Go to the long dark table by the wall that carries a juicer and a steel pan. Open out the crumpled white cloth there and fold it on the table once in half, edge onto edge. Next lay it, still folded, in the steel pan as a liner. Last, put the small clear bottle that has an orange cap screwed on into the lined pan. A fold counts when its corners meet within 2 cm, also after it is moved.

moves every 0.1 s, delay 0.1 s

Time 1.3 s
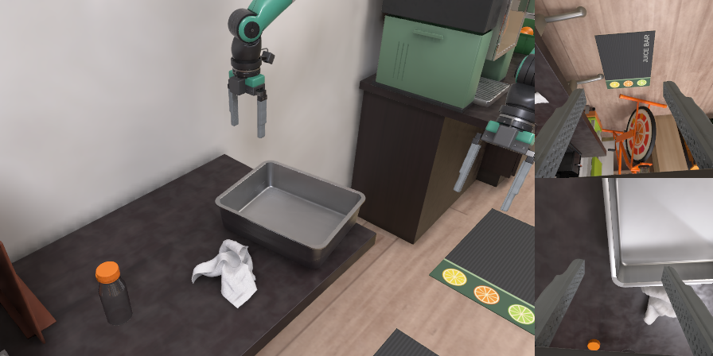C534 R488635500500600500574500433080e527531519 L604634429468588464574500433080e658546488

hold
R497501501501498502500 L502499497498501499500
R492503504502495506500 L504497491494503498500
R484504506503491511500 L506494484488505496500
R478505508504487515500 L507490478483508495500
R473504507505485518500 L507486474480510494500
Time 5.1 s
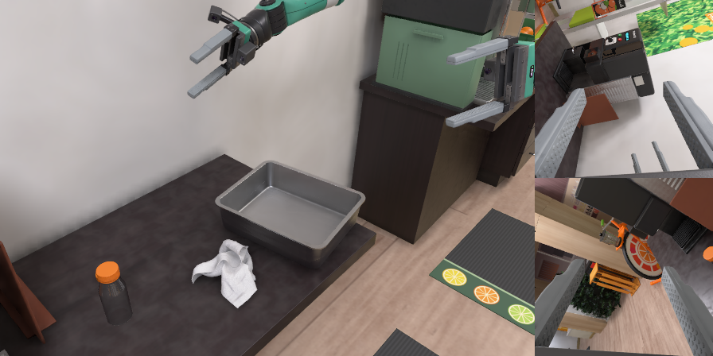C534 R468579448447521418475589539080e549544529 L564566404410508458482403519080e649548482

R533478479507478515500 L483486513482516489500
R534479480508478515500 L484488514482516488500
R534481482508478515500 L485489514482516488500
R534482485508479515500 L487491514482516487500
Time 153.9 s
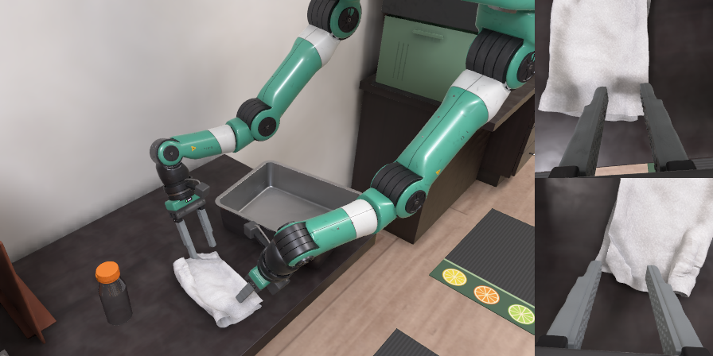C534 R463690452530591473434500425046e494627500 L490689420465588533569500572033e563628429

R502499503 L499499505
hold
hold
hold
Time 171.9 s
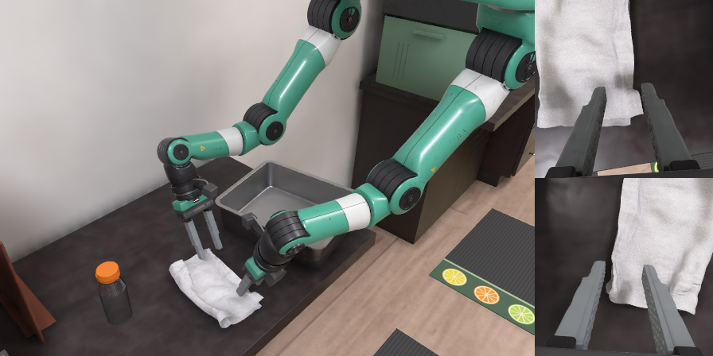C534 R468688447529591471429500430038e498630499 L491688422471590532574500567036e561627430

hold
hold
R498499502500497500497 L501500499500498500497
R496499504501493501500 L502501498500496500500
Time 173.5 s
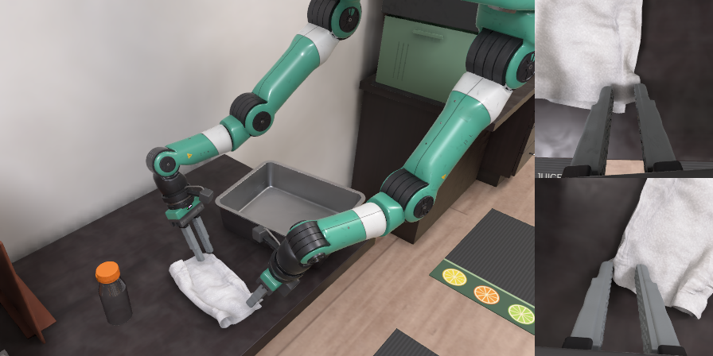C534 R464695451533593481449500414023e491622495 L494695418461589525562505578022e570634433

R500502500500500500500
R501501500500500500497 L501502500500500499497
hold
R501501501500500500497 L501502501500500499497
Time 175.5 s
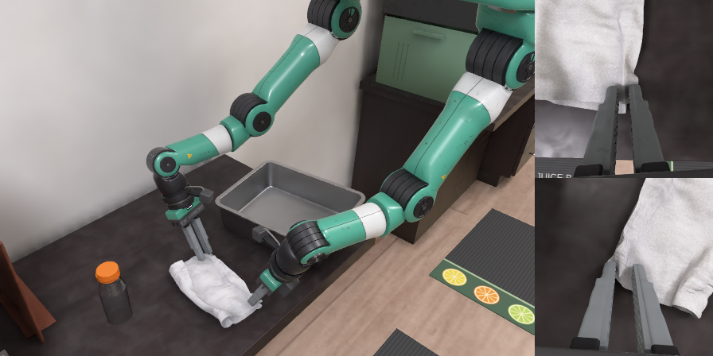C534 R464694451532593481450500414021e491623496 L494694418461589525562505578020e570634433

R501489499500501500509 L499491502502501498507
R503486497499504500500 L496488503503503497500
R505484494499508499507 L494486504503506497506
R507487491499514498500 L493488505502510497500
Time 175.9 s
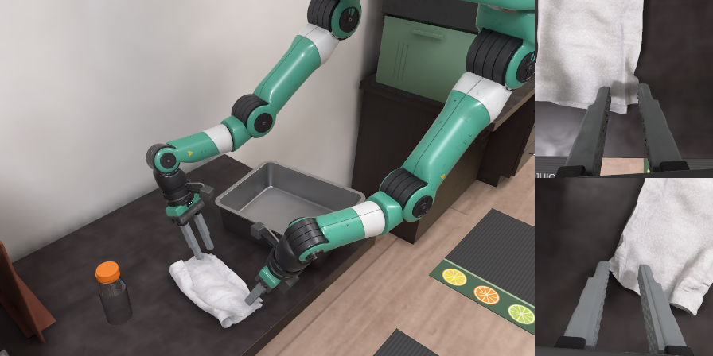C534 R464691451532593480448500415036e493625497 L493692419464589527563502577033e567632432

R508491489499518498504 L492490506501512498503
R508495490499518498500 L493494506500512498500
R507497492498516498500 L494496505499510499500
L497498504499507499500
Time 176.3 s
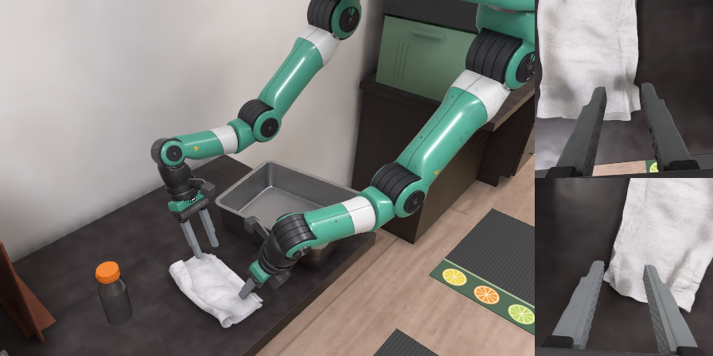C534 R466688448530592475436500424041e496628498 L491689420468589532571500571036e563628430

R502499497499506499500
R501500499
L500500500
hold
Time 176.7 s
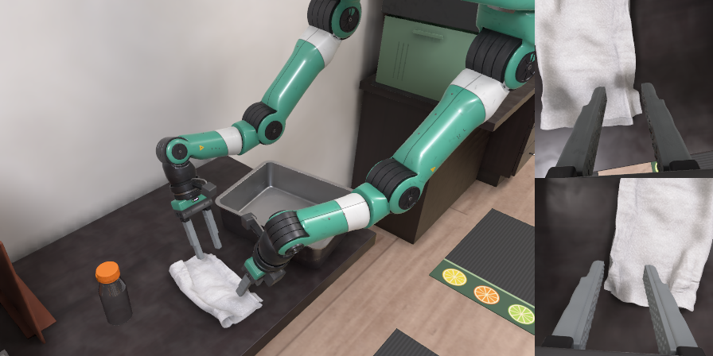C534 R467688447529591471429500430041e498630499 L491688421471590533575500566036e561626429

hold
R502505499498500502497 L499505500499500502500
R505511498497500503500 L499511501497499504500
R507518498496499504500 L499517502497499505500
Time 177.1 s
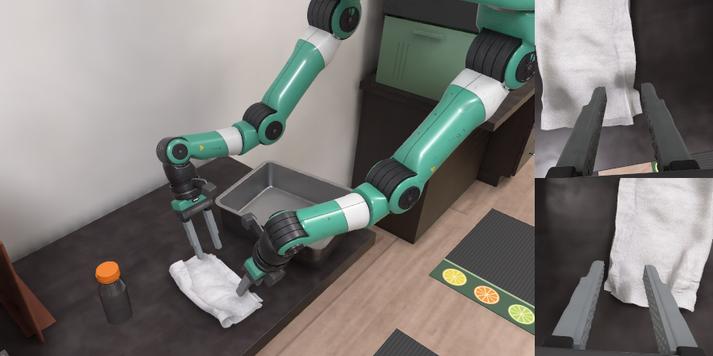C534 R467688447528591470429499430039e499631500 L490689421471590532575501566036e561627430

R507521499496499504497 L500520503497499505500
R504519499 L499517501
R502515499 L499514500
R501510500
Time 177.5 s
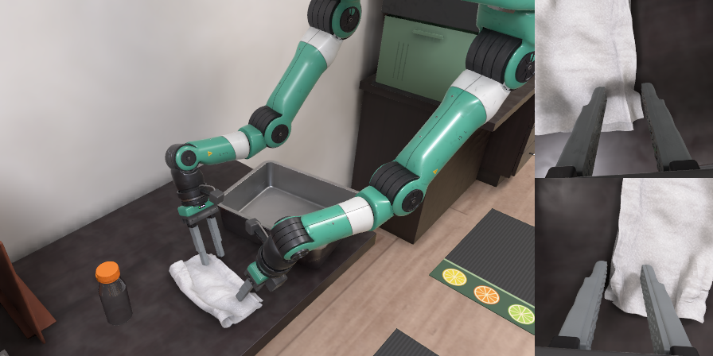C534 R469694446525591467429494429035e502634502 L490694422466589530574506567036e563629431

L500504500499500500500
hold
R500502500500500500497 L500502500499500500497
hold
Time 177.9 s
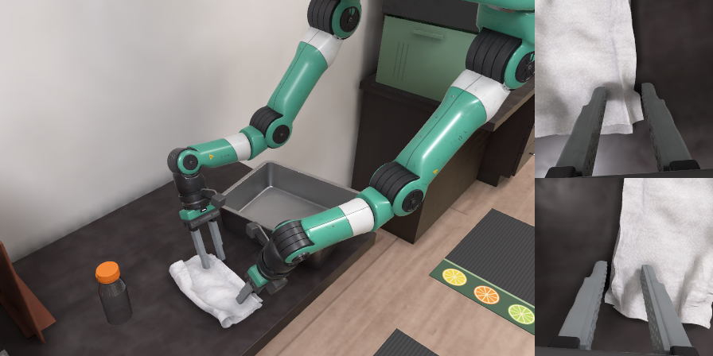C534 R470696446525591467429493429035e502633502 L490695422466589529574507567036e563629431

hold
R499502499500500501497
L499502499500500500497
R498501498500501501497
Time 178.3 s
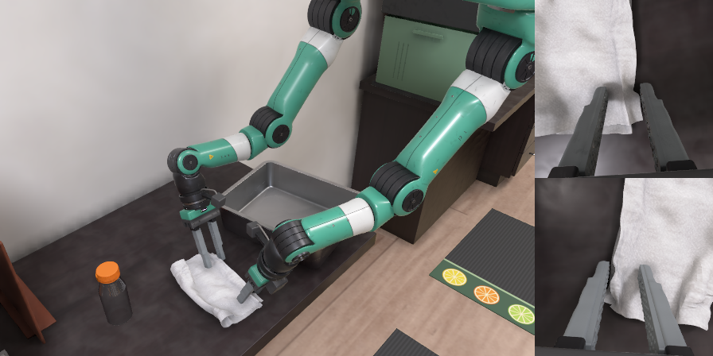C534 R470696447525591467429494429030e502633501 L491695422466589530575506566031e563629431

L498501498499500501497
R498501498499501501497
R498501498499500501500 L498501498499500501497
R499501499499500501497
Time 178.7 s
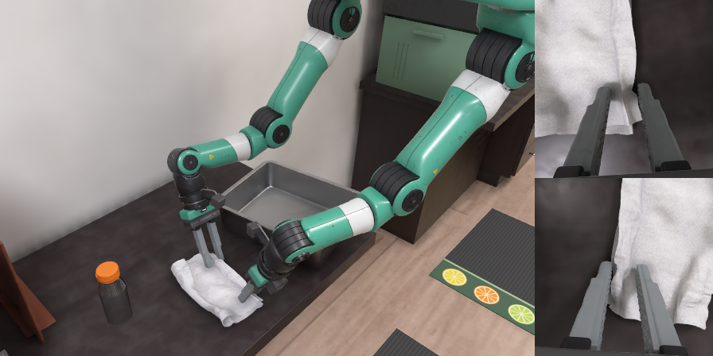C534 R470696446525591467429494430025e502633501 L490695422466589530575506566029e563629431

L498501499499500500497
R499501499500500501497
L499501499499500500497
R500501500500500500497
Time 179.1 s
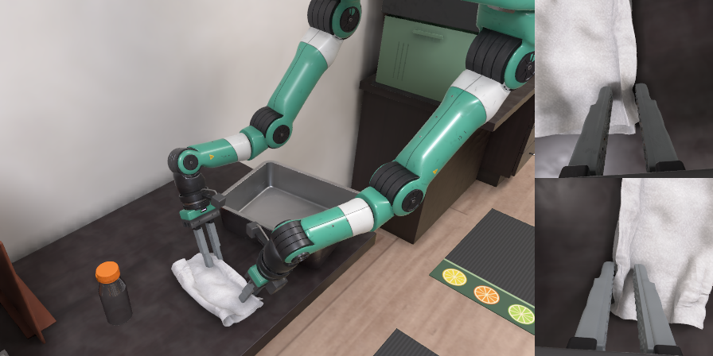C534 R470696446524591467429493430019e502634502 L490696422467590529575506566024e563629431

R500501500 L500501500500500501497
R500501500500500500497
L501501500500500500497
R501501501500500500497
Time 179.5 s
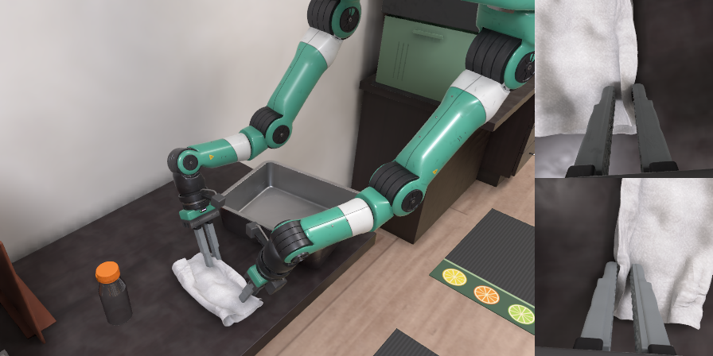C534 R469696446524591467429493430014e502634502 L490696422466589529575507566015e563629431

L501501501500500499497
R501502501500500500497
L501501501500500500497
R501502501501500500497
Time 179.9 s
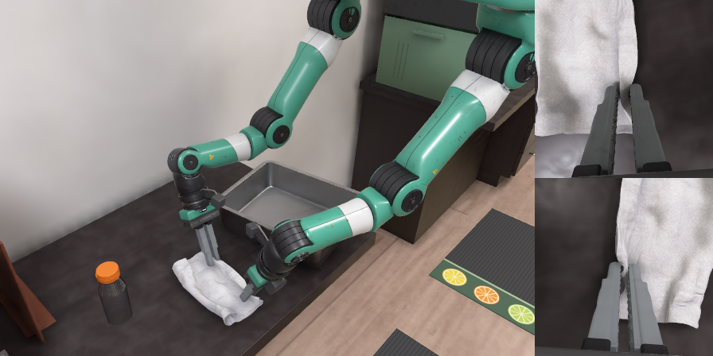C534 R469696446524591466429493430007e502634502 L490695422466590529575507566008e563629431

L501502501500500500497
hold
hold
hold
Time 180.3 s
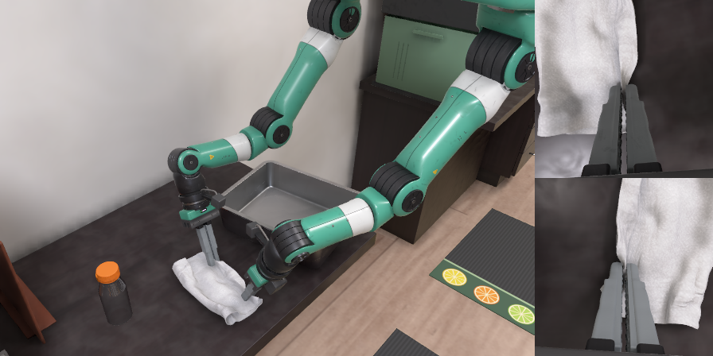C534 R469696446524591467429493430003e502634502 L490695422466589529575507566004e563629431

R499497500501500499507 L500497500501499499500
R498491499502500498500 L499491499502499498500
R496482497503499497500 L497482498502499497500
R495475496503499496500 L494475496503499496500
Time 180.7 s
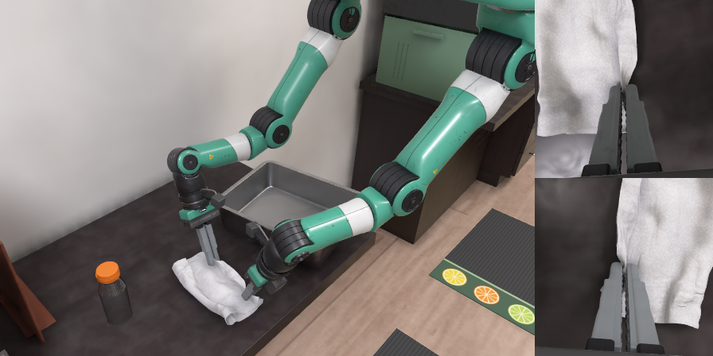C534 R469695446525591467429494430003e502633501 L490695422466589529574506567004e563629431

R495474495503499497500 L494474496503499496500
R496478497503499497500 L495478497503499496500
R497486498 L498486498
R499493499
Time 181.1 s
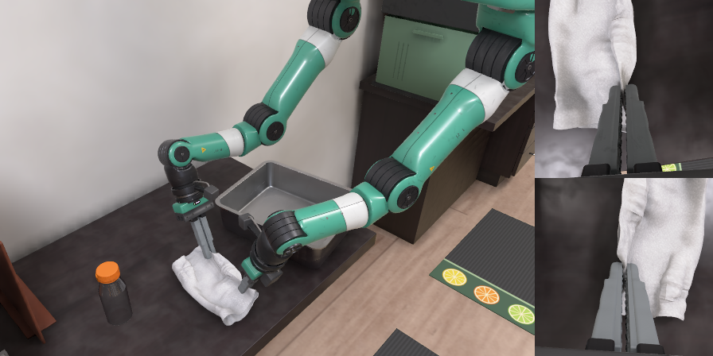C534 R468687445528591471430499429003e498629498 L488687421470590532574501568004e559625429

hold
L500499500
hold
hold
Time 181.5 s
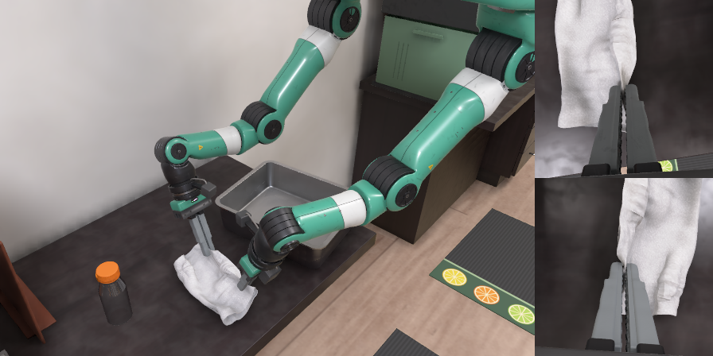C534 R468686445529591472430500429003e497628497 L488686420470590532573500568004e559624428

R496493498500499500500 L497493498
R492485495 L493485496500499500500
R485472492500498500500 L488473493500498499500
R480462489500497500500 L484463491499497499500
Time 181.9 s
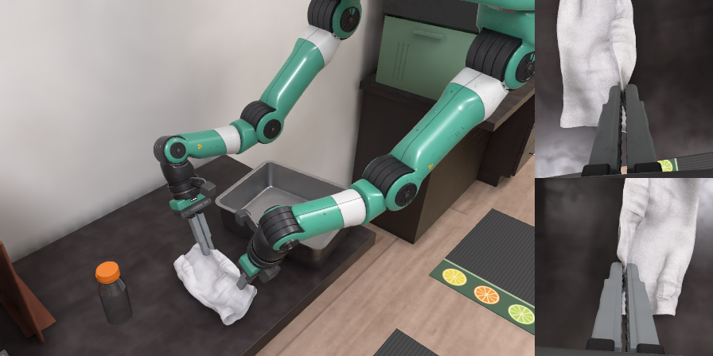C534 R466684444529591472431500428003e495626496 L487683420470590532573500568004e557622428

R478455488500497500500 L481455490499497499500
R477451488500497500500 L481451490499497499500
R479450488500497500500 L482450491500497499500
R480448489500497499500 L483449492500497499500
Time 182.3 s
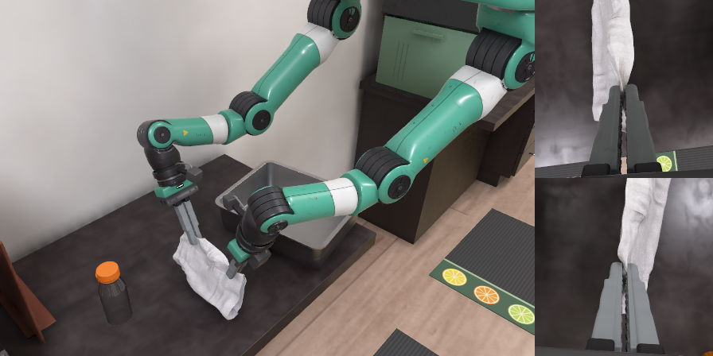C534 R460670440530591473433500426003e488616491 L481670417470591530571500570004e552615425

R481448490500496499500 L484448493500497499500
R482449491 L485449493499497499500
R484456492500497500500 L487456494499497500500
R488465494 L490465496
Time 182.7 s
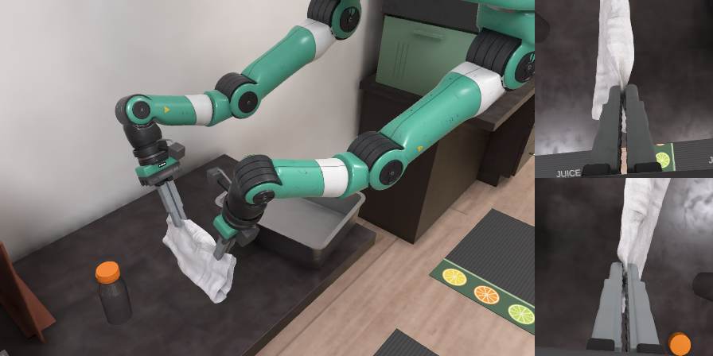C534 R454655437531591474435500424003e481601487 L476654414470591529569500573004e547605423

R493478497 L494478498
R497488499500499500500
hold
hold
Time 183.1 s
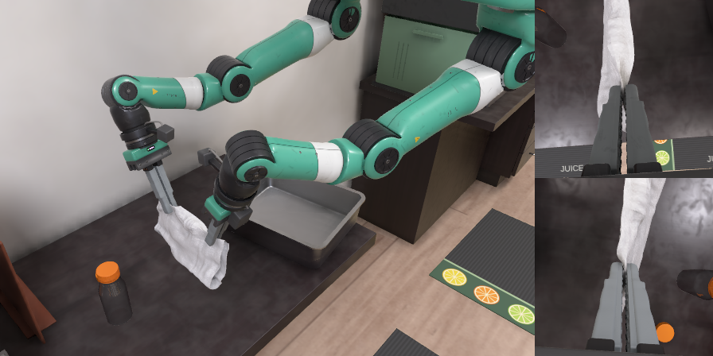C534 R451647436532591474437500423003e479595486 L474647414469591528568500574004e545602423

hold
hold
hold
B497500500
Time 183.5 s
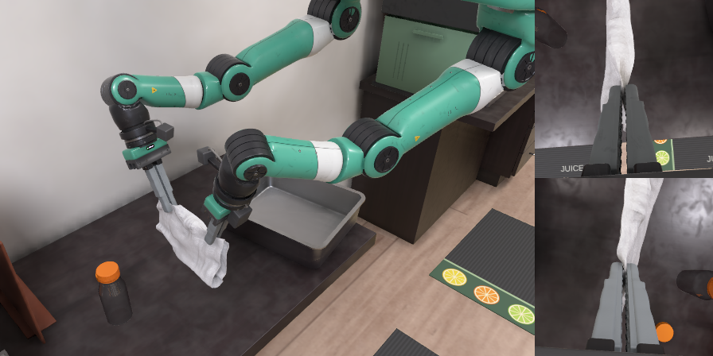C534 R451647436532591474437500423003e479595486 L474647414469591528568500574004e545601423

B488499500
B475498500
B461497500
B449496500
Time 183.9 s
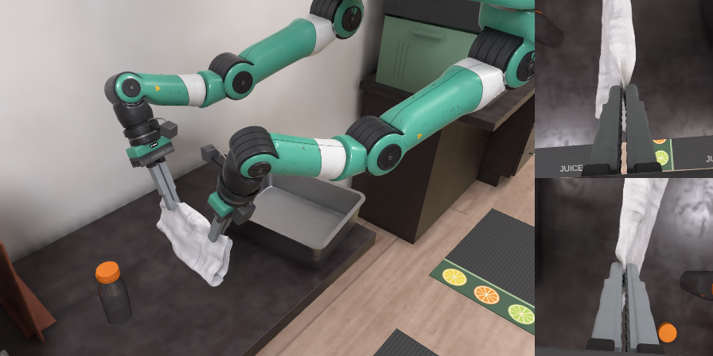C534 R455647440532591474437500422003e485595493 L478647418469591528568500574004e551601429

R501501501 B441496499
B436495499
B433495499
B434495500
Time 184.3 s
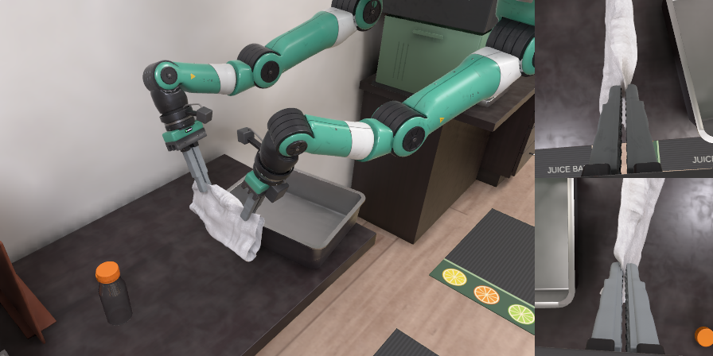C534 R472647459532591474437500423003e502595512 L495647436469591528568500574004e568601448

B438496500
B445496500
B454497500
B466497500
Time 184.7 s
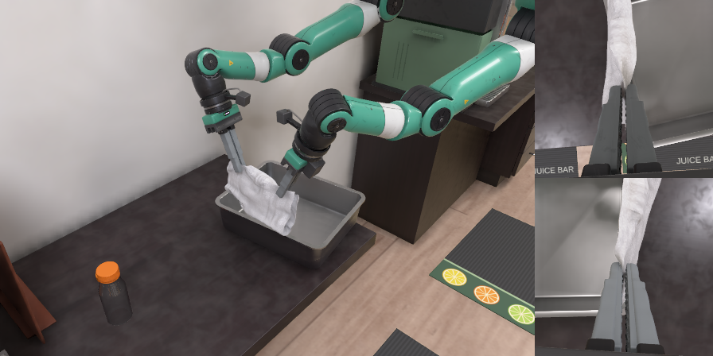C534 R489647477532591474437500423003e518595529 L512647455469591528568500574004e584602465

B479498500
hold
hold
hold
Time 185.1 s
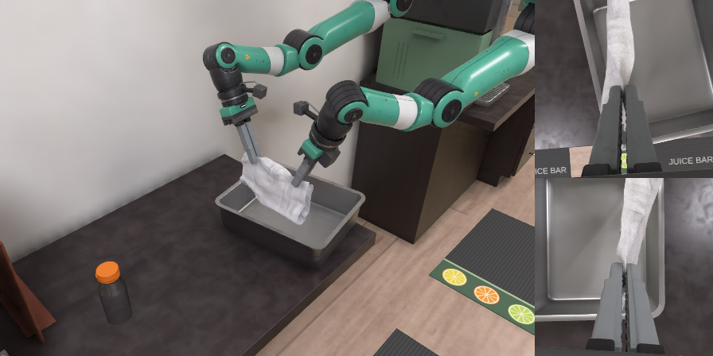C534 R494647483532591474437500423003e522595533 L517647461469591528568500574004e587602469

hold
hold
L500500500
hold
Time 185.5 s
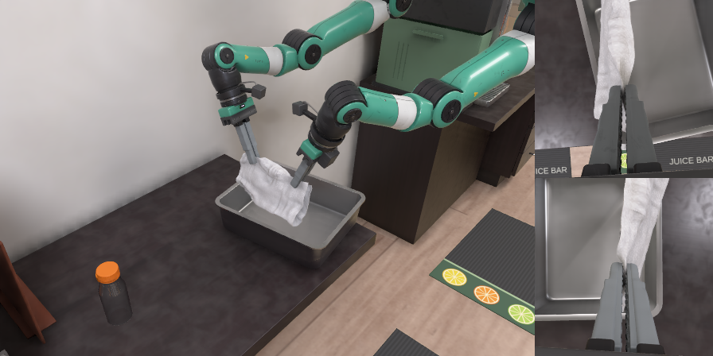C534 R493647482532591474437500423003e522595533 L516647460469591528568500574004e587601469

hold
hold
hold
hold
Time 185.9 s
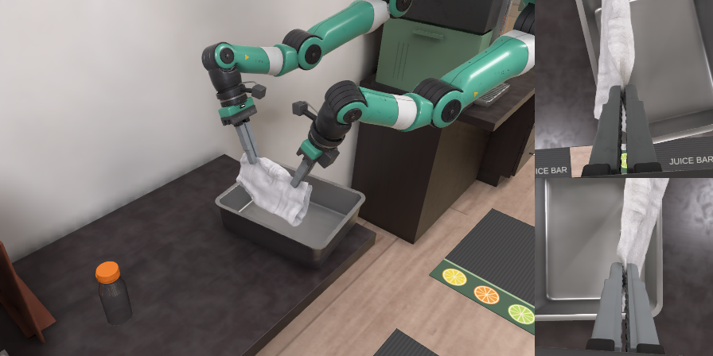C534 R493647483532591474437500423003e522595533 L516647460469591528568500574004e587601469

hold
hold
hold
hold
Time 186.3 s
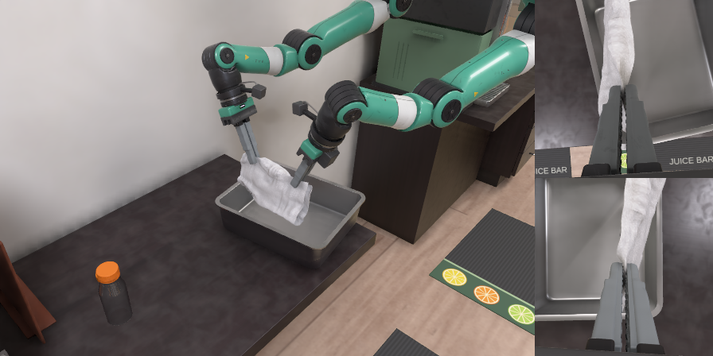C534 R493647483532591474437500423003e522595533 L516647460469591528568500574004e587601469

hold
hold
R500501500 L501501501
R502506503499500499500 L503506504
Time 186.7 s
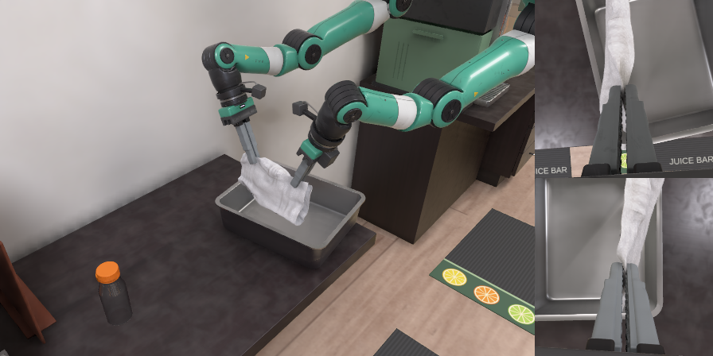C534 R493647483532591474437500423003e522595533 L516647460469591528568500574004e587601469

R504513506498500498500 L505513507500499500500
R506524509 L508525511500498499500
R508535511498499498500 L509535513500497499500
R507544510500499500500 L508544512
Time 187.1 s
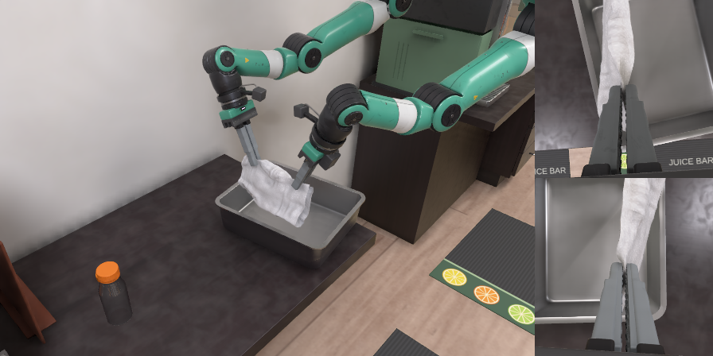C534 R494651484533590473437500423003e523601535 L518651462469591528567500574004e589608471

R505549508501499501500 L507549510500498500500
R505551508502499502500 L507551510500498500500
R506549509502499502500 L509550511
R510547513 L512547515
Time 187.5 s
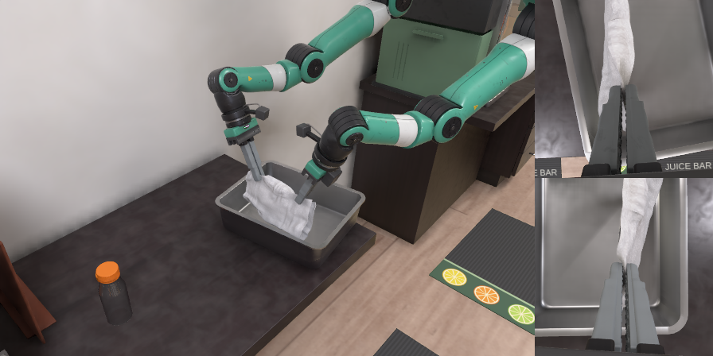C534 R496666487533591474438500422003e525607537 L520666466469591527565500576004e593616475

R513544516501500502500 L514543517
R516540519 L517539520499500500500
R518537521501500502500 L519536521
R519533522 L520534523499500499500
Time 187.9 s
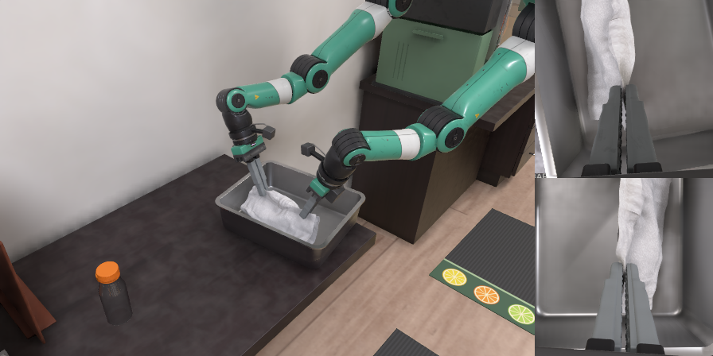C534 R500680492532591475438500422003e530618541 L524679471469591526565500576004e599624479

R520531522501500501500 L520531523499500499500
R519527521501501501500 L519528521499500498500
R518524520501501501500 L518524519
R515519517501501501500 L515519516499500498500
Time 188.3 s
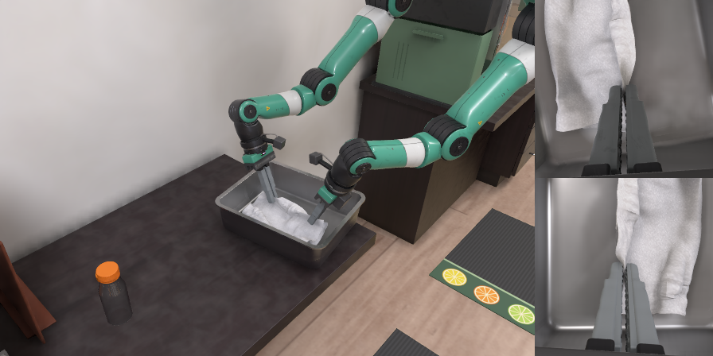C534 R506689498530592475437500422003e538628546 L531689478470592525565500576004e605631484

R512514513501501501500 L512514513
R507509508
hold
R502502501
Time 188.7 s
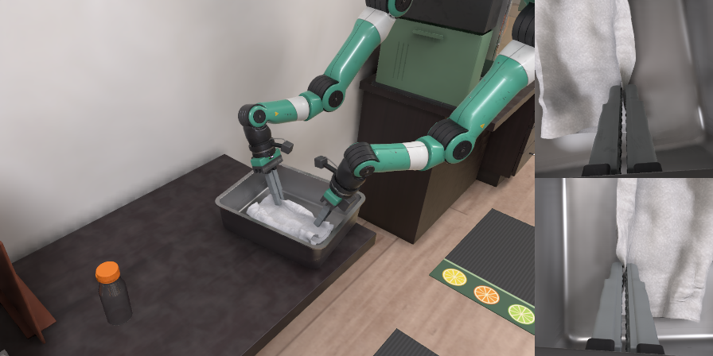C534 R510693502529593476437500423003e541632549 L534693482472593525565500576004e608634486

hold
hold
hold
R500500500500500500510 L500500500500500500505
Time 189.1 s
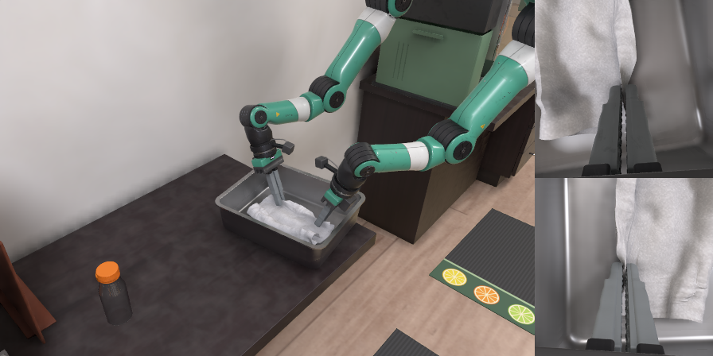C534 R510694502529593476437500423003e542632549 L534694482472593525565500576004e608634486

R500500500500500500505 L500501500
R500501500500500500507 L500501500500500500511
R500499500 L500500500
R500498500500500500510 L500498500500500500519
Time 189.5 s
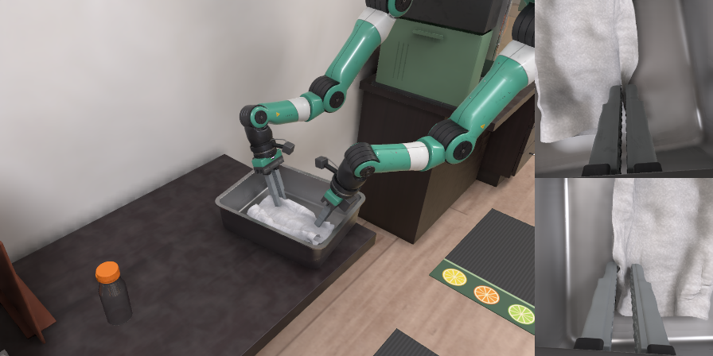C534 R510694502529593476437500423006e542632549 L534694482472593525565500576006e608634486

R500496500 L500496500
R500495500 L500495500
R500493500 L500493500
R500490500500500500513 L500490500500500500512
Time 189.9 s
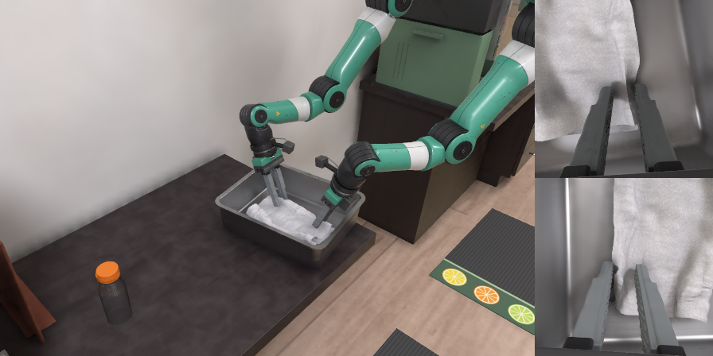C534 R510693502529593476437500423022e542632549 L534693482471593525565500576023e608634486

R500484501 L501484501
R501480502500500499507 L502480502500500501507
R501480502499500499500 L502481502
R502484502 L502484503501500501500
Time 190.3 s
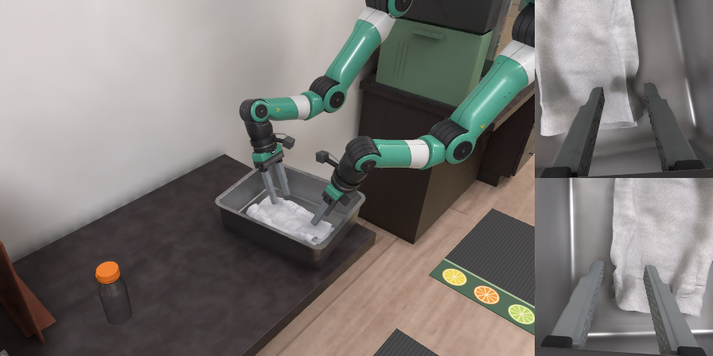C534 R510688503529593476437500423042e542632549 L534688482471593524565500576042e609635487

R502490502499500499500
R501495501
L500498500
L500499500
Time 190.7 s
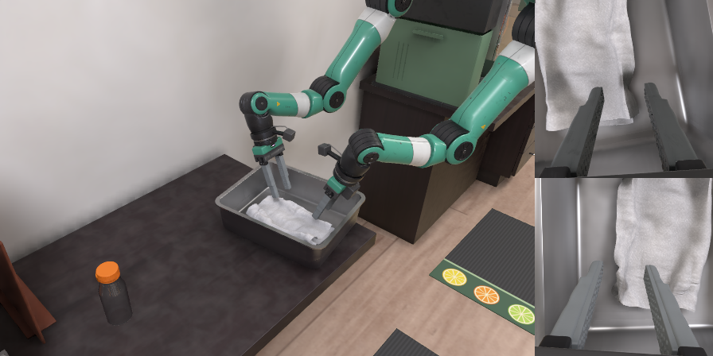C534 R511685503530592475437500423042e542633550 L535685483471592525565500576042e609635487

hold
hold
R500497500498502498500 L500496500
R500493500496506495500 L500490500500499501500
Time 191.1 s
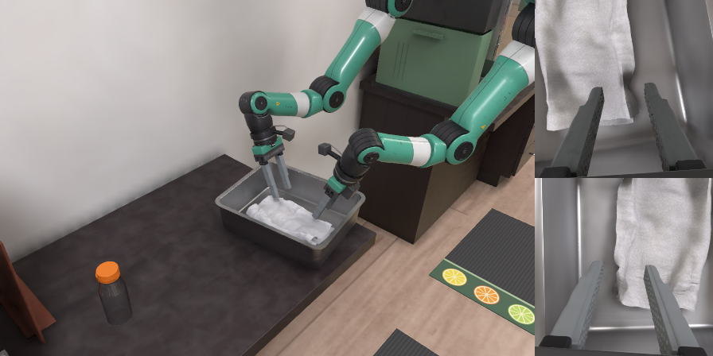C534 R511685503530592475436500423042e542633550 L535685482470592525565500576042e609635487

R499487500492510492500 L500483500
R499482500490514490500 L501477500501498501500
R500479498488517489500 L502474497502497502500
R501477495488519489500 L504473492502496502500
